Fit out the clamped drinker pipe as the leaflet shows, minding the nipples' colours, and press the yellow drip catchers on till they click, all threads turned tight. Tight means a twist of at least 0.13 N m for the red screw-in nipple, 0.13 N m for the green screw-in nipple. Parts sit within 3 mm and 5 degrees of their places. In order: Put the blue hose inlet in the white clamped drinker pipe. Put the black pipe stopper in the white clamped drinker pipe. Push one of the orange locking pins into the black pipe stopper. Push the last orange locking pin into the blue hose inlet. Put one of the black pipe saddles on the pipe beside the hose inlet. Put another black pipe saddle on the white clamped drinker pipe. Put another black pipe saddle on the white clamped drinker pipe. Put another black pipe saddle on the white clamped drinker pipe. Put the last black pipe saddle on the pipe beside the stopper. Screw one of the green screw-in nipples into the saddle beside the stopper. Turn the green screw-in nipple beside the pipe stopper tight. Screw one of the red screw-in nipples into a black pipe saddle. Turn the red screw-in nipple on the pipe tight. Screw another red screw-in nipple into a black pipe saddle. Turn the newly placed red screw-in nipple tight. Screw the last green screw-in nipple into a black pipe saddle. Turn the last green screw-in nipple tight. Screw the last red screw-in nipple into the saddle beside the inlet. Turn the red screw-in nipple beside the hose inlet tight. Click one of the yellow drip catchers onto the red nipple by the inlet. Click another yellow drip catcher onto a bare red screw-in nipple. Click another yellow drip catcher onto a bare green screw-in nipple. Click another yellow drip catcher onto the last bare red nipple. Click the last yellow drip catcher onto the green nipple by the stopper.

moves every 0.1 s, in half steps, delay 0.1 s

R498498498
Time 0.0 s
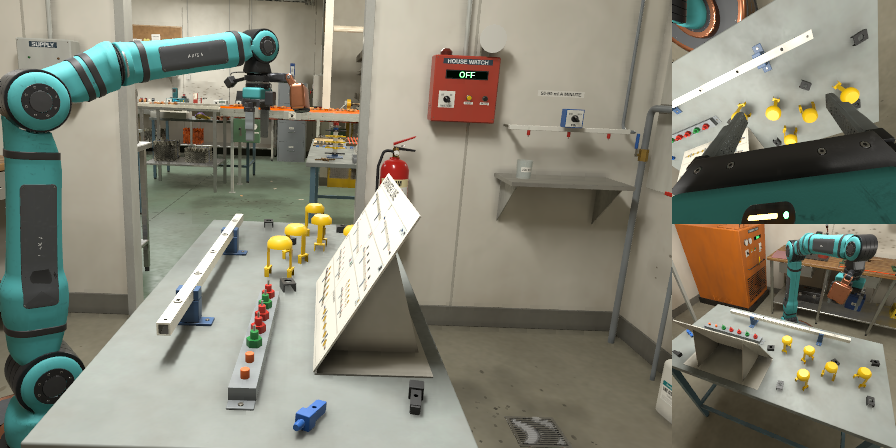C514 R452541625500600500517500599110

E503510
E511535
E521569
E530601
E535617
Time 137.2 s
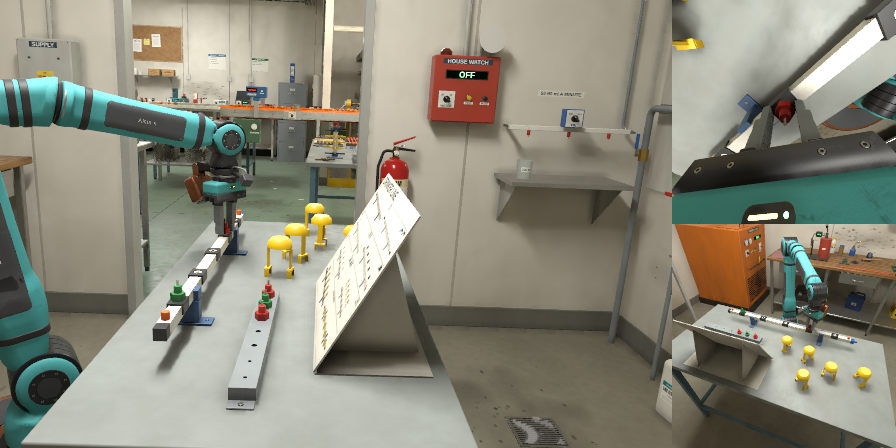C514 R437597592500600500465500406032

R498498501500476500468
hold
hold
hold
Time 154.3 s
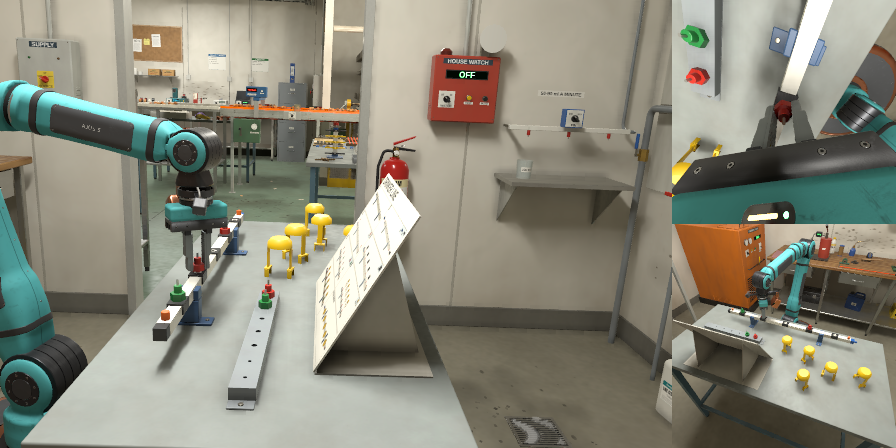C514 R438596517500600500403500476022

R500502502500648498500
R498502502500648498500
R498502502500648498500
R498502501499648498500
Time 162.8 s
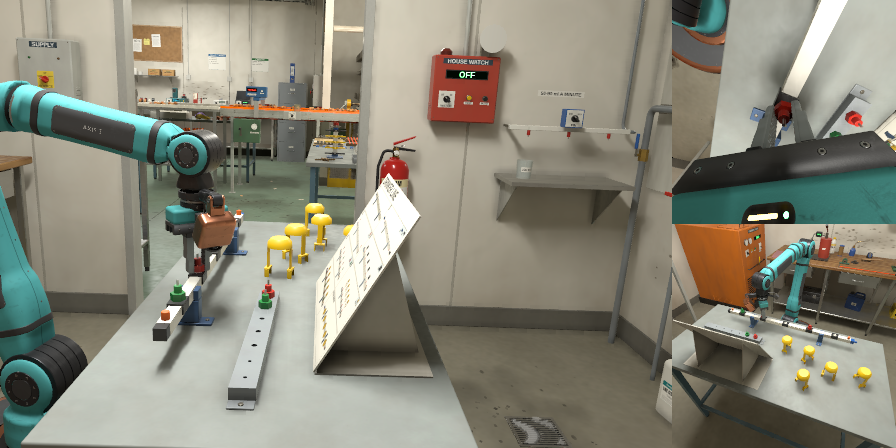C514 R438597517500600500591500542022

R498496504500648500500
R497496503500648500500
R498496504500646500500
R499496504500646500500
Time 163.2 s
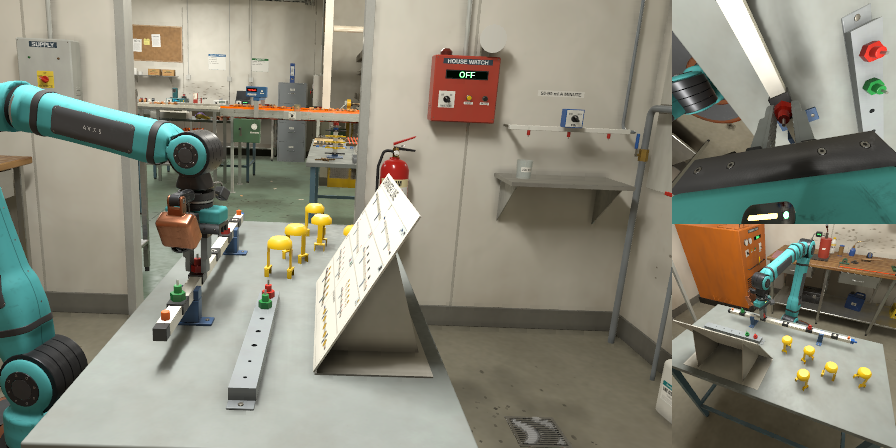C514 R438597517500600500593500462022

R499496503500646500500
R499496503500642500500
R499496504500628500500
R498496503500606500500
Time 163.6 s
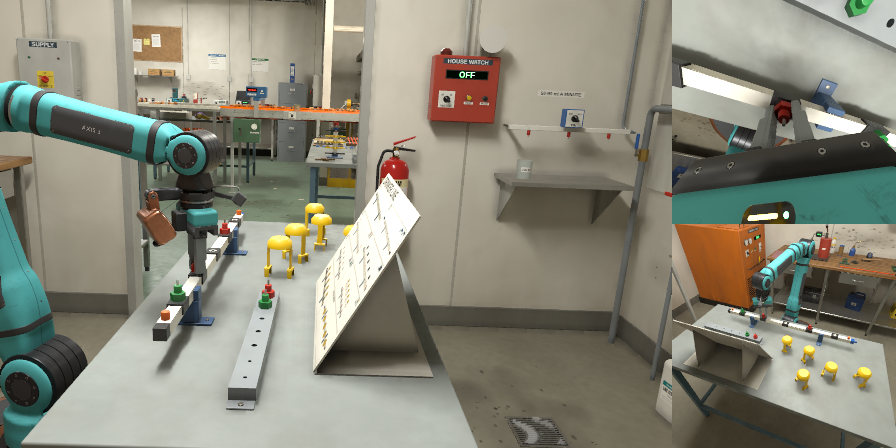C514 R438597517500600500538500408022

R498496504500568500500
hold
R500496502500512500500
hold
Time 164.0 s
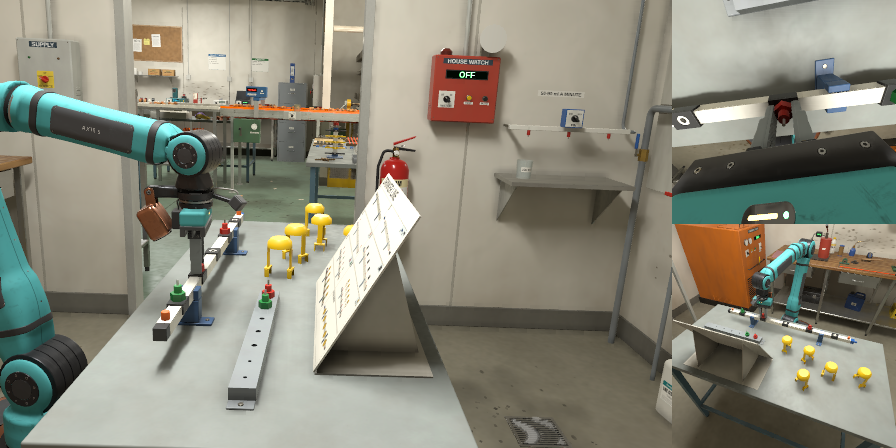C514 R438597517500600500509500400022

hold
R500496502500498500510
hold
hold
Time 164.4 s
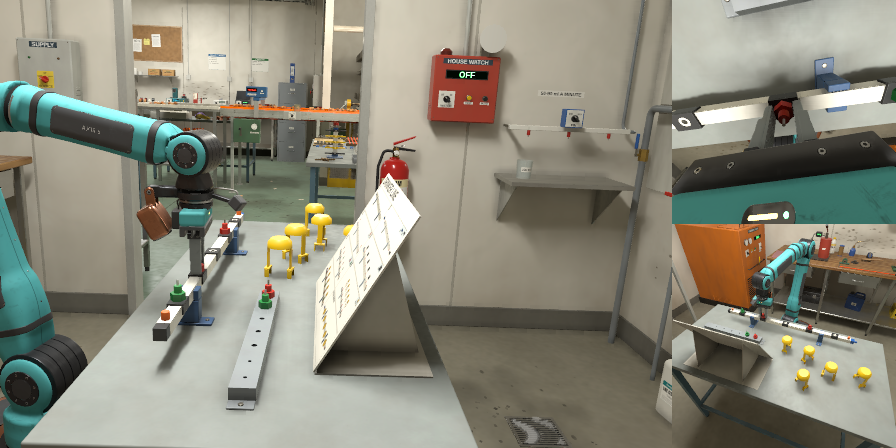C514 R438597517500600500509500400032

hold
hold
R498498502500482500500
R498498502500454500500
R498498502500418500500
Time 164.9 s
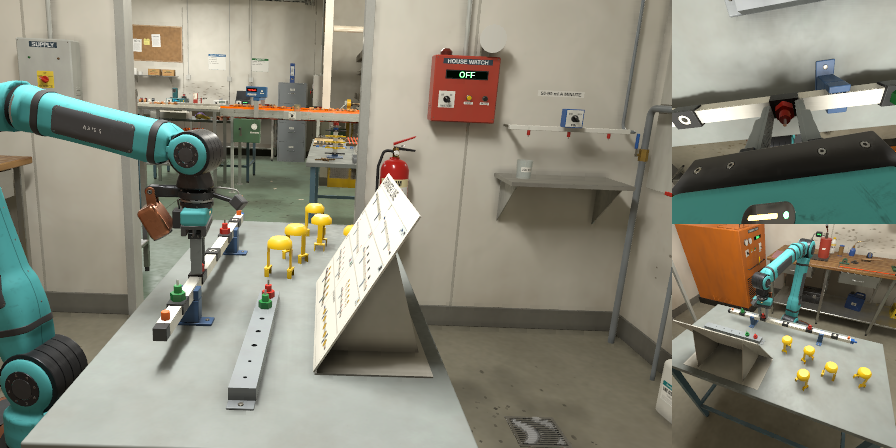C514 R438597517500600500517500402032

R498498500500388500500
R498498499500368500500
R498498499500360500500
R497498500500356500500
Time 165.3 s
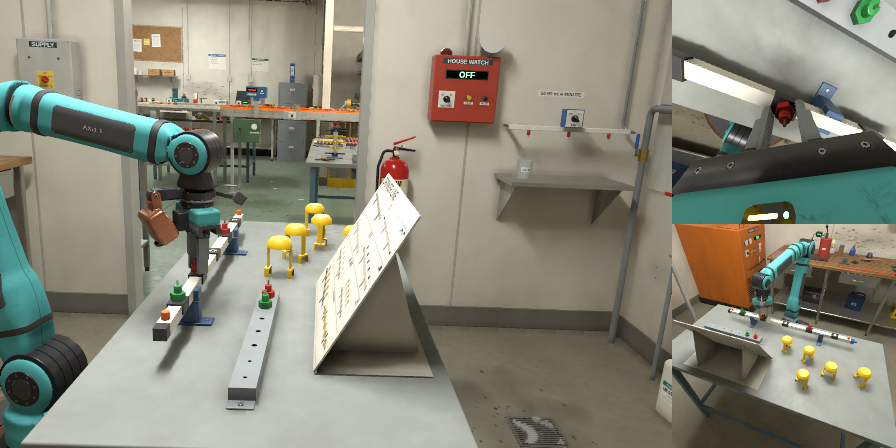C514 R438597517499600500575501434032

R497498500499354499500
R497498502499354498500
R498498501499354498500
R498498500500354500500
